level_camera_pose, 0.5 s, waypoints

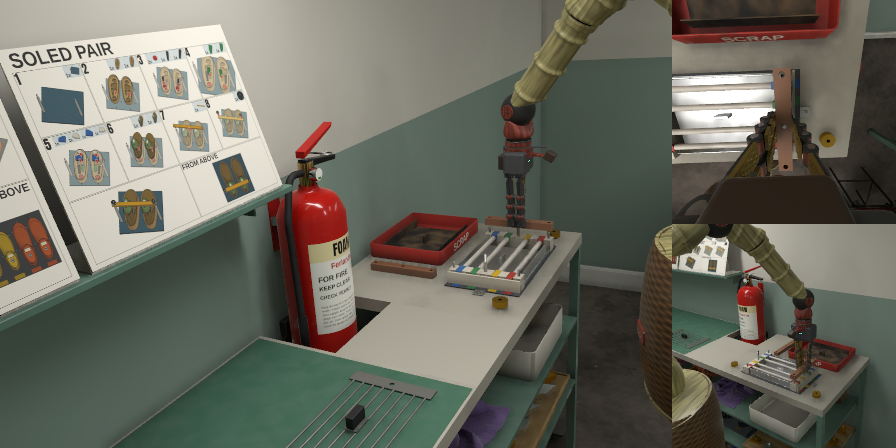R 418 560 1585, 0 100 1, 52 -1 85, 23. Base. Camera 645, -3 32 95, 100 9 0
R604640646500600501552499585023 B500500500

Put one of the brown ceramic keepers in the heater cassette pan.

R604640646500600501552499585000
